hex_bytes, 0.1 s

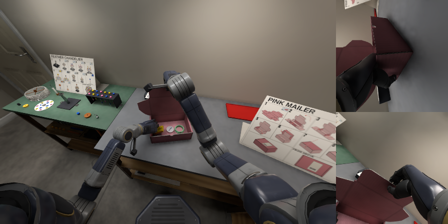R -3 333 483, -7 89 45, -13 -45 88, 0, tips 15 39 123, 21 55 123, 3 53 125, -13 54 122, -28 56 109. L -107 595 418, -10 72 69, -99 0 -14, 5, tips 14 -38 122, 20 -56 123, 4 -58 123, -12 -58 122, -28 -60 109. Base. Head 0 47. Camera 1423, 0 73 68, 100 0 0

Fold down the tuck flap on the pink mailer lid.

80278A7CF7587FA808FED8008008007F47E97F98077ED8008008008008037F87F2800800800800800800FFF800800800800800800800800800800800800800800800800800800800800
